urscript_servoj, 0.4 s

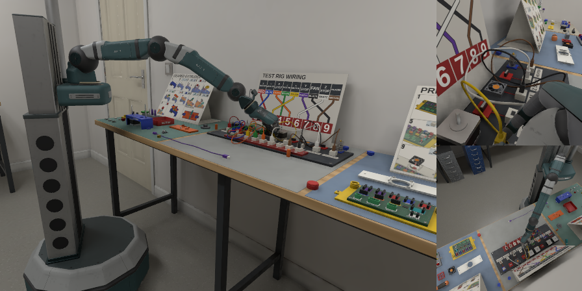R joints 30 76 47 11 50, 787 -376 45, 50 24 -83, 39 -92 -4, 2, tips 17 35 124, 16 59 126, 6 45 62. Torso joints 642. Base. Camera 167 -1319 297, 35 90 -27, 93 -36 3
servoj([0.5202, 1.3220, 0.8162, 0.1940, 0.8664])
rq_move(250)
set_thumb([0.017, 0.035, 0.124])
set_index([0.016, 0.059, 0.126])
set_middle([0.006, 0.045, 0.062])
set_torso([0.642])
set_base([0.000, 0.000, 0.0000])

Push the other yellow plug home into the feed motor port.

servoj([0.5182, 1.3437, 0.8085, 0.1967, 0.8658])
rq_move(255)
set_thumb([0.019, 0.067, 0.108])
set_index([0.023, 0.025, 0.108])
set_base([0.000, 0.000, 0.0003])
